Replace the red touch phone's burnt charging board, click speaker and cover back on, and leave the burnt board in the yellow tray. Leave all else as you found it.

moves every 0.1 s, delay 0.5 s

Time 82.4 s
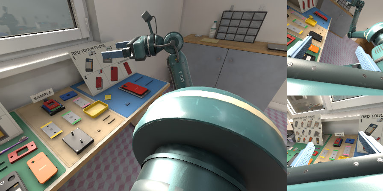C535 R473530374403517519520500598110e550588338 L408549266560518578578468446110e410582173 E436535

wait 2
B500498500
B499495499
B499492499
B498490499
B498489498
B498487498
B498484498
B497481497
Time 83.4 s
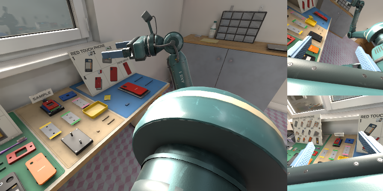C535 R473530374403517519520500598110e550588338 L408549266560518578578468446110e410582172 E436535

B497480496
B497478497
B496476497
B496474496
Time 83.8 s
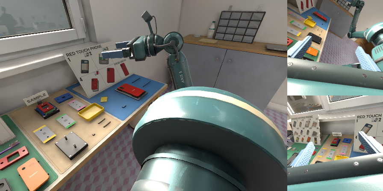C535 R473530374403517519520500598110e549588338 L408548266560518578578468446110e409582172 E436535

B496472495
B495471496
B495469496
B495468495
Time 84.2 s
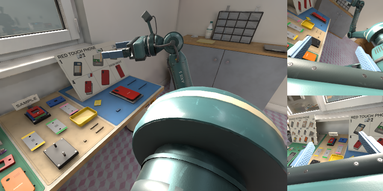C535 R473530374403517519520500598110e549588337 L408549266560517578578468446110e409582172 E436535

B495466495
B494465495
B494464495
B494463494
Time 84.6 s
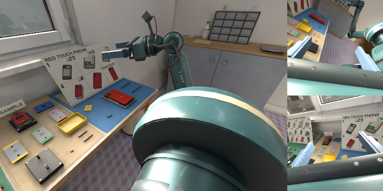C535 R473530374403517519520500598110e549588337 L408548266560518578578468446110e409582171 E436535

B494462494
B494461494
B494461494
B494460494
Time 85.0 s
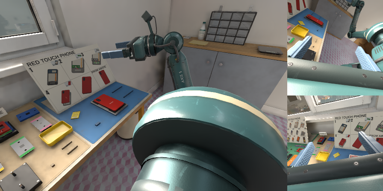C535 R473530374403517519520500598110e548588337 L408548266560518578578468446110e409582171 E436535

B494460494
B494460494
B493460494
B493459494
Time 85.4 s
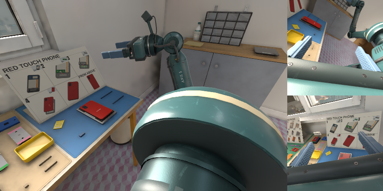C535 R473530374403517519520500598110e548588337 L408548266560518578578468446110e409582171 E436535

B494459494
B494460494
B494461494
B494462494
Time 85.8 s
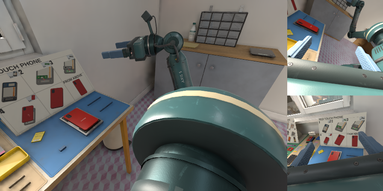C535 R473530374403517519520500598110e548588337 L408548266560518578578468446110e409582171 E436535

B494462494
B494463495
B494464495
B494465495
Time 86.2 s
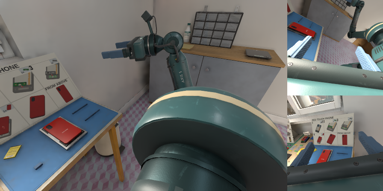C535 R473530374403517519520500598110e548588337 L408549266560518578578468446110e409582171 E436535

B495466495
B495467495
B495468495
B495470495
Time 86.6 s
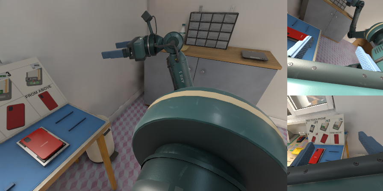C535 R473530374403517519519500598110e548588337 L408548266560518578578468446110e409582171 E436535

B496472496
B496474496
B496476496
B496478497
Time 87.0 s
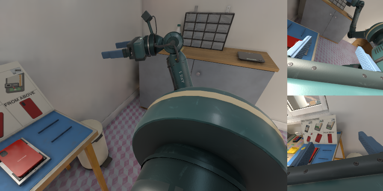C535 R473530374403517519520500598110e549588337 L408549266560518578578468446110e409582171 E436535

B497479497
B497481497
B498484497
B498486498
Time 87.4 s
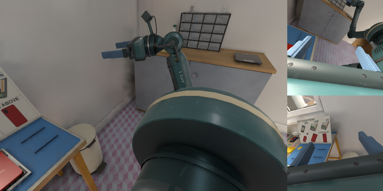C535 R473530374403517519519500598110e549588337 L408548266560518578578468446110e409582172 E436535

B498488499
B498490499
B499492499
B499495499
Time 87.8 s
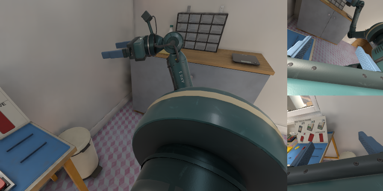C535 R473530374403517519520500598110e549588337 L408548266560518578578468446110e409582172 E436535

B500497499
hold
hold
hold
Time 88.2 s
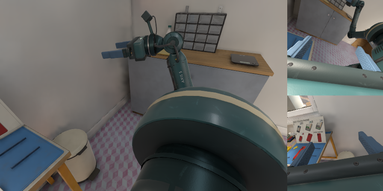C535 R473530374403517519519500598110e549588338 L408548266560518578578468446110e409582172 E436535

hold
hold
E505500
E523500
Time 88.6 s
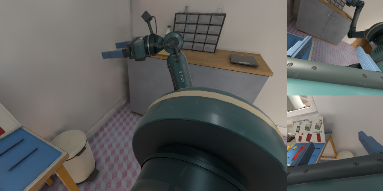C535 R473530374403517519519500598110e550588338 L408548266560518578578468446110e410582173 E436535

E551500
E583500
E613500
E636500
E651500
E656500
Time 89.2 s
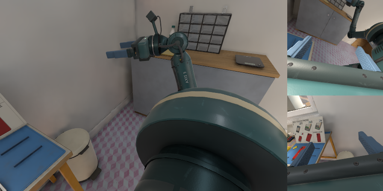C535 R481530375404517524524500597110e555588336 L409548271564518575575468443110e407582178 E439535

E651500
E637500
E614500
E584500
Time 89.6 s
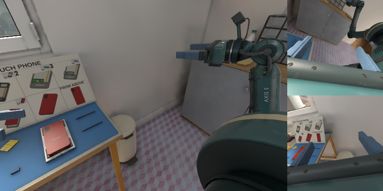C535 R550530369427517566567500574110e598588299 L439548310592518536540468414110e393582229 E467535

E549500
hold
hold
hold
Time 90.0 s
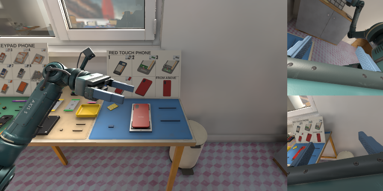C535 R624530313481517597598500520110e620588229 L499548333595518474480468407110e414582295 E504535

hold
hold
hold
R491504510498501500500 L502506507503500504486
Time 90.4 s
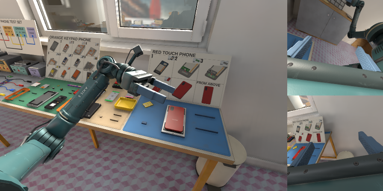C535 R639530284503517599600500497110e617588203 L522548331587518453460468414110e430582314 E517535

R480510521496501501495 L504513514507500508464
R471514530494502501500 L506520521510500511500
R466516535493503501496 L507524525512500514460
R463518537492503501500 L507526527513500515460
R462518537492502501497 L507528528513500515460
R461518537492502501500 L507530528513500515460
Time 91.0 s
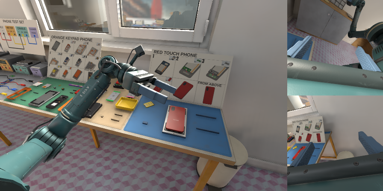C535 R638531285504518598600500496110e617588202 L523549332586520453461468414109e431581315 E517535

R461518535492503501497e530448510 L506530527513500515460
R468516527494502501500e526440506 L505526523511500512460
R476513519495502501500e517459513 L503521517508499509462
R480512516496501501500e505492530 L503518515507499508500
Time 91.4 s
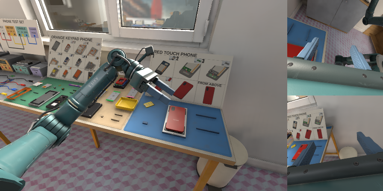C535 R624538300507528596600501492103e621583202 L526559342580544458466476409073e435573320 E517535

R478512518496501501497e497518545 L504520516508500508471
R469517524494502502500 L505527521510500511500
R460520528492502501497 L505533525511500513500
R456522529491502501500 L504529522510500511500
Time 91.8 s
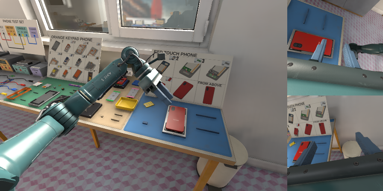C535 R608546314510539592599501488097e632562206 L528571354568566468469486406037e441567324 E517535

R455524526491503501497 L502521516508500508500
R455525524492503501500 L501510508504499504500
R455525523492502501497e471503547
R454526521492502502500e478490541 L500500500
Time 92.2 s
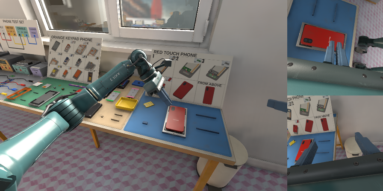C535 R598552322512546588599503485094e632566225 L530581361558578477471493405001e446564326 E517535

R454527519492503502500e480481539 L500500500
R455527518491503501500e478479538
R455528516491503501500e475478536
R454528515492503502500e471478534
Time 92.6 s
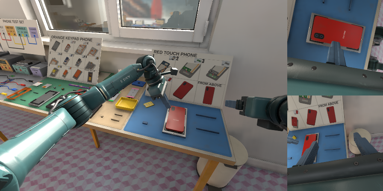C535 R579562334515557581598502481088e619574253 L531590368548586486472500404000e451562327 E517535

R456527514492502502500e471478530
R464522511493501502500e474482523
R475515508495501501500e482487515
R488507504e491494507
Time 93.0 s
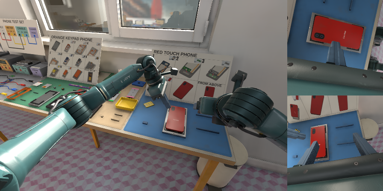C535 R559574343517567572597501476085e609568271 L531590369548586486472500404000e451562327 E517535

R496502501e497499502
R499500500500500501500e500500500
hold
hold
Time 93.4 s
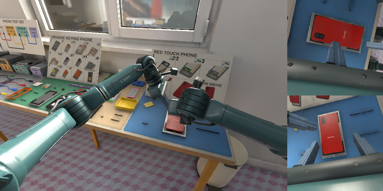C535 R541585349519575563596500472085e597559284 L531591368548586486472500404000e451562327 E517535

R502511504500500501497 L497508499502500506500
R503522509499500501500 L494516499504501512500
R503528512498501501500 L493519499505501515500
R502528512 L493518499505500514500
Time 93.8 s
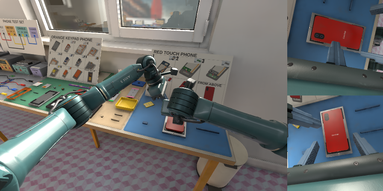C535 R537587350519577561596500471085e594557286 L531590368548586486472500404000e451562327 E517535

R502523508 L494517499503500511500
R501517504 L497516499502500507500
R500508501500500500500 L500512499
L503508498
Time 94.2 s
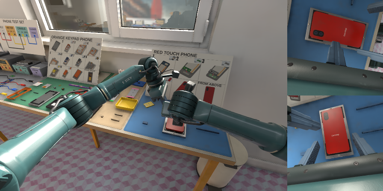C535 R538592352518577561596500471082e594559285 L530594368541591488471500404000e452561327 E517535

R500500500 L506504498
R500500500500500500460 L509501497
R500500500500500500460 L510500497
R500500500500500500460 L513500495500501500500
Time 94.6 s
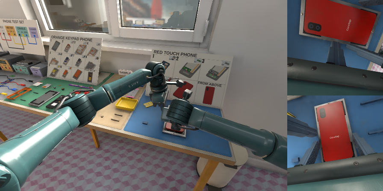C535 R538602356518578560596501470082e593563285 L528601368525597493471500404000e455561327 E517535

R500500500500500501460 L514504494
R499499500500500501490 L515508494
R499496501500500500490 L514509494
R500494501500499500490 L514509493
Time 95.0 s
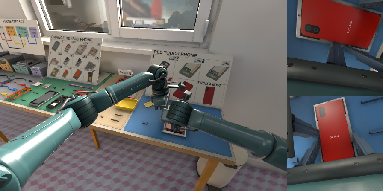C535 R539603355518578560595500470082e593564285 L529604367524597493472500404000e456561327 E517535

R500492501
R501493501500500501500
hold
R501499500
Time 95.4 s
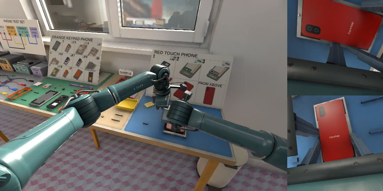C535 R539602356519578560595500470073e593564285 L530604368522597494472501404000e459561327 E517535

hold
hold
hold
hold
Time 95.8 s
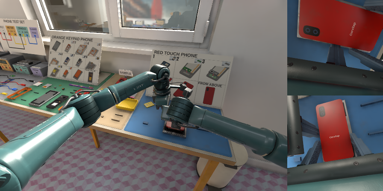C535 R539599356518578560596501470073e593562285 L530604368521598494472500404000e459561327 E517535

R502501502
R503501502
hold
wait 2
R508496499 L509506494
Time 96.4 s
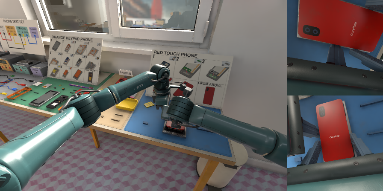C535 R539599356518578560595501470073e593562285 L530604368521598494472500404000e459560327 E517535

R517492497 L503502496
R530494495 L498498498499501497500
R540499494 L494493500499500496500
R546503493 L494487500497500491500
R546504493 L495483497496500487500
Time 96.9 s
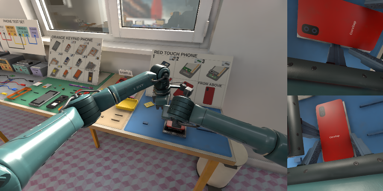C535 R539599356518578560595501470073e594562285 L530604368521598494472500404000e459560327 E517535

R543505493 L498481496495500484500
R538507494 L499481496495500484500e483511496
R525513496 L499489497497500490500
R511517498
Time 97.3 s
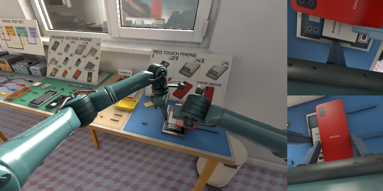C535 R551596354518578560595501470073e603561280 L528602368524597493471501404000e455561327 E517535

R503516499
R501511499
hold
R500503500499500500511
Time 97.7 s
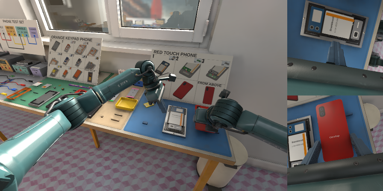C535 R569599351518578560595501470073e615561269 L527595366545589487471501404000e446564326 E517535

hold
hold
hold
hold
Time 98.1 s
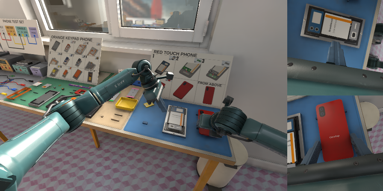C535 R572604350518578560595501470073e616563266 L527594366547587487472501404000e446565326 E517535

hold
hold
hold
R499499499
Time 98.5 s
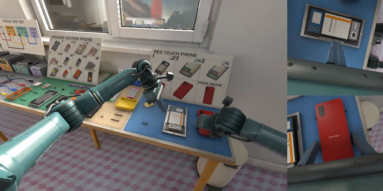C535 R572605350518578559595500470084e616563266 L527594366547587487472501404000e446565326 E517535

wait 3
R499488500 L513503493498500495500
R497476500500500500495 L527506487497500490500
R485474499e495488511 L532510484497500489500
R470481498500500500491e487491518 L529512485497500490500
R457489497 L518513491498500493500
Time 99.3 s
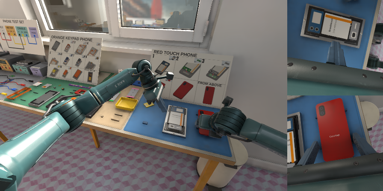C535 R572605350518578559595500470084e616563266 L527594366547587487472501404000e446565326 E517535

R451496497500500500494 L507513497
R449498497 L501511500
R451497497500500500497 L500511500
R460499498 L500512500
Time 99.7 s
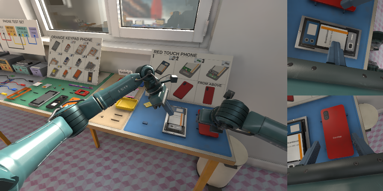C535 R569597350518578559595501470079e615560269 L536596362556581484472501404000e448569324 E517535

R471500499
R485500500 L500512500499500502500
hold
R500501501
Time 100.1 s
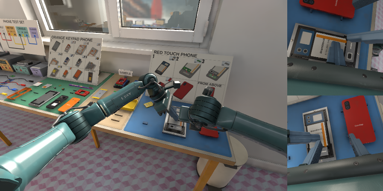C535 R549594349518578560595501470067e604560279 L541600359562577483472501404000e450573322 E517535

hold
hold
hold
R501501501
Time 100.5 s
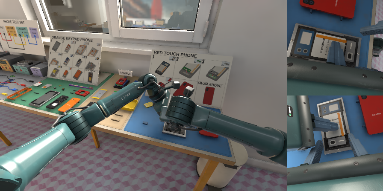C535 R536593348518578559595500470064e594561286 L541600360562576482471501404000e450573322 E517535

R502501502499500500500
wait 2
R500501501
hold
R501508503
R502520507
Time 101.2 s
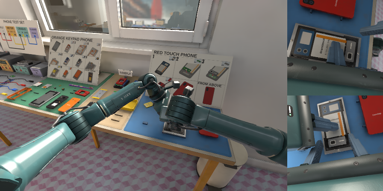C535 R536593348518579559596500470064e594561286 L541600360562576482471501404000e450573322 E517535

R503525507
R502520504
R501512502
R501506501
R500502501
R500501501
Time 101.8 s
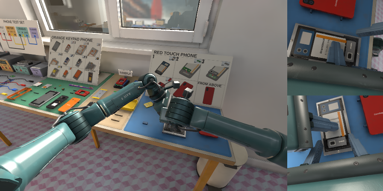C535 R536597349518579559595500470064e594562285 L541600360562576482471501404000e450573322 E517535

R500501501500500500460
R500501501500500500460
R500501501500500500460
R500501501500500500460
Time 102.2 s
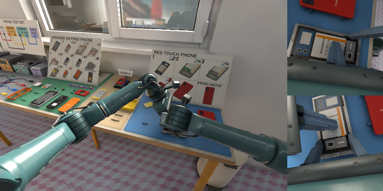C535 R537603350518579559595500470064e593565284 L541600360562576482471501404000e450573322 E517535

R500500501500500500490
R500497501500500500490
R500494501500500500490
R501493500
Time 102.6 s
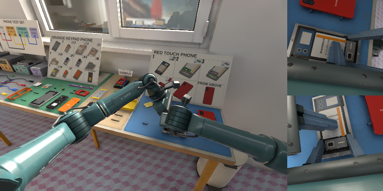C535 R537603350518579559595500470054e593565284 L541600360562576482471501404000e450573322 E517535

R501493501
hold
R500500501
hold
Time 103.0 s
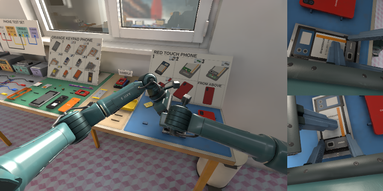C535 R537602350518578559595500470053e593565284 L540600360562576482471501404000e450573322 E517535

hold
R506492500 L500504499
R514484499 L500497499500498502500
R529484497 L500493497500492501500
